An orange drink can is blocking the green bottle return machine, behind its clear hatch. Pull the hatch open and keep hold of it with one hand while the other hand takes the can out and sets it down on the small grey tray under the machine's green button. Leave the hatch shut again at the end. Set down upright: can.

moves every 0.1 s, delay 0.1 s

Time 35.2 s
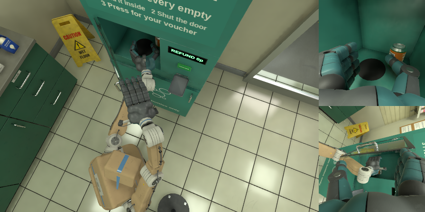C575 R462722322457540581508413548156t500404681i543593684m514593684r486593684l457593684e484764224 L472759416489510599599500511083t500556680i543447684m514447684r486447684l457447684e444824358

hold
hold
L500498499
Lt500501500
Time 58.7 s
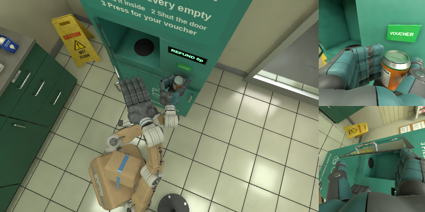C575 R462722323456539581508412547156t500404681i543593684m514593684r486593684l457593684e484765225 L511760362497509600600502502081t500624660i543517660m514517660r486517660l457517660e494830312

Li500497502m500497502r500497502l500497502
Li500497502m500497502r500497502l500497502
Li500497502m500497502r500497502l500497502
Li500497502m500497502r500497502l500497502
Ri500498500 Li500497502m500497502r500497502l500497502
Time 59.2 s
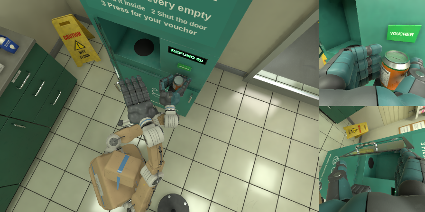C575 R462722323456539581508412547156t500404681i543593684m514593684r486593684l457593684e484765225 L511760362497509600600502502084t500624660i543513662m514513662r486513662l457513662e494830312

Li500497502m500497502r500497502l500497502
Li500497502m500497502r500497502l500497502
Li500497502m500497502r500497502l500497502
L499498497501500500500i500497502m500497502r500497502l500497502
L496497491502499499500i500497502m500497502r500497502l500497502
L494496484503498498500i500497502m500497502r500497502l500497502
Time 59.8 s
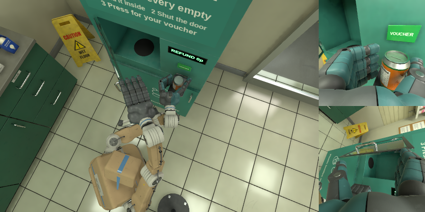C575 R462722323456539581508412547156t500404681i543593683m514593683r486593683l457593683e484765225 L511760362497508600600502502089t500624660i543509665m514509665r486509665l457509665e494831312

L492496477504497498500i500497502m500497502r500497502l500497502
R498501498 L490497472505497497500i500497502m500497502r500497502l500497502
R500500494 L486499466507497494500i500497502m500497502r500497502l500497502
R503497487 L481502463507496491500i500497502m500497502r500497502l500497502
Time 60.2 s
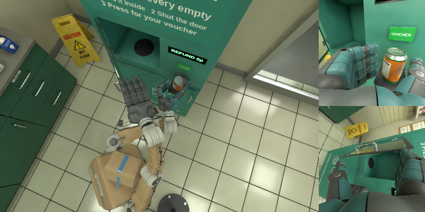C575 R462722323456539581508412547156t500404681i543593683m514593683r486593683l457593683e484764225 L508759353494503600600498506092t500624660i543506668m514506668r486506668l457506668e497834304

R509488475501500497500i500499500 L474505463507495488500i500497502m500497502r500497502l500497502
R513478465503498495500i500500501 L468507465508493486500i500497502m500497502r500497502l500497502
R514475460504498494500i500501500 L464508470508491486500i500497502m500497502r500497502l500497502
R514476460504498495500i500501500 L462508476506490486500i500497502m500497502r500497502l500497502
